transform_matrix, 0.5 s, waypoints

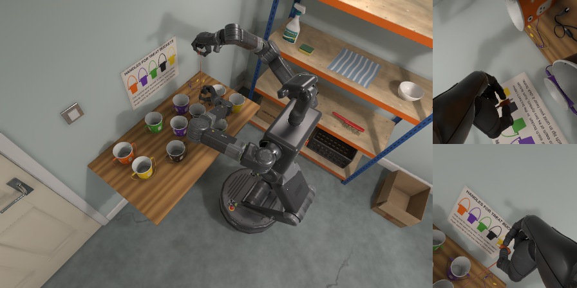R 574 -4 1333, 30 6 -95, 93 18 31, 0, tips 18 35 107, 19 54 108, 7 45 63, -10 43 56, -22 42 51. L 583 -22 1022, 91 37 -18, -38 93 0, 4, tips 18 -33 106, 19 -60 108, 7 -43 74, -10 -40 66, -21 -39 60. Base. Camera -65 790 2143, 27 -45 -85, -80 -60 7
right matrix: -0.186 0.935 0.303 0.574 0.983 0.177 0.055 -0.004 -0.002 0.308 -0.951 1.333; gripper: 0.000; thumb: 0.018 0.035 0.107; index: 0.019 0.054 0.108; middle: 0.007 0.045 0.063; ring: -0.010 0.043 0.056; little: -0.022 0.042 0.051
left matrix: -0.171 -0.377 0.910 0.583 -0.070 0.926 0.370 -0.022 -0.983 -0.001 -0.184 1.022; gripper: 0.004; thumb: 0.018 -0.033 0.106; index: 0.019 -0.060 0.108; middle: 0.007 -0.043 0.074; ring: -0.010 -0.040 0.066; little: -0.021 -0.039 0.060
base: 0.000 0.000 0.000

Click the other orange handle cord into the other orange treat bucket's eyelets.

right matrix: -0.186 0.935 0.303 0.574 0.983 0.177 0.055 -0.004 -0.002 0.308 -0.952 1.333; thumb: 0.018 0.046 0.102; index: 0.022 0.042 0.099; little: -0.021 0.041 0.052
left matrix: -0.170 -0.377 0.910 0.583 -0.070 0.926 0.370 -0.022 -0.983 0.000 -0.184 1.022; gripper: 0.001; thumb: 0.018 -0.034 0.106; index: 0.019 -0.058 0.107; middle: 0.007 -0.044 0.074
